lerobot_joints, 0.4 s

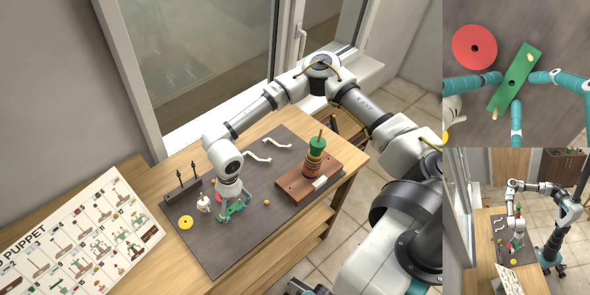R joints 100 22 -110 101 -87 72 81, 450 17 30, -1 0 -100, -100 7 1, 39, tips 0 -27 198, 22 13 198, -22 13 198. Torso joints 315. Base. Camera 67 329 950, 51 -40 -76, -68 -73 -7
{"j1.pos": 99.8, "j2.pos": 22.0, "j3.pos": -109.7, "j4.pos": 100.7, "j5.pos": -87.4, "j6.pos": 72.1, "j7.pos": 81.4, "grip.pos": 22, "thumb_x.pos": 0.0, "thumb_y.pos": -27.0, "thumb_z.pos": 198.5, "index_x.pos": 21.5, "index_y.pos": 12.6, "index_z.pos": 198.4, "middle_x.pos": -22.4, "middle_y.pos": 13.0, "middle_z.pos": 198.3, "t1.pos": 314.9, "forward.pos": 0.0, "left.pos": 0.0, "turn_left.pos": 0.0}

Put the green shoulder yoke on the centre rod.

{"j1.pos": 99.4, "j2.pos": 21.9, "j3.pos": -110.0, "j4.pos": 100.7, "j5.pos": -88.0, "j6.pos": 71.6, "j7.pos": 81.6, "grip.pos": 25, "thumb_x.pos": 0.0, "thumb_y.pos": -27.2, "thumb_z.pos": 199.5, "index_x.pos": 23.0, "index_y.pos": 13.2, "index_z.pos": 199.3, "middle_x.pos": -23.1, "middle_y.pos": 13.4, "middle_z.pos": 199.1, "t1.pos": 314.9, "forward.pos": 0.0, "left.pos": 0.0, "turn_left.pos": 0.0}
